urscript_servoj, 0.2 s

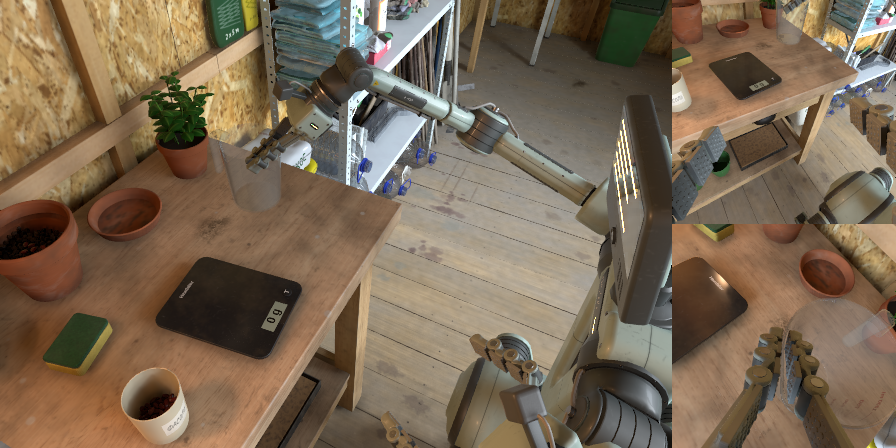R joints 99 16 -60 66 -103 75 5, 748 34 178, 56 49 -67, 69 -72 5, 5. L joints 14 74 72 125 -57 101 34, 301 335 247, 75 -51 -42, -42 -86 28, 116. Torso joints 220. Camera 269 625 749, 33 -63 -70, -88 -47 1
servoj([1.7260, 0.2822, -1.0559, 1.1555, -1.7915, 1.3126, 0.0806]) # right
rq_move(244) # right
servoj([0.2449, 1.2888, 1.2487, 2.1885, -0.9941, 1.7699, 0.5895]) # left
rq_move(0) # left
set_torso([0.220])

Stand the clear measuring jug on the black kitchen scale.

servoj([1.7476, 0.2092, -1.0752, 1.1544, -1.8144, 1.3078, 0.1536]) # right
rq_move(255) # right
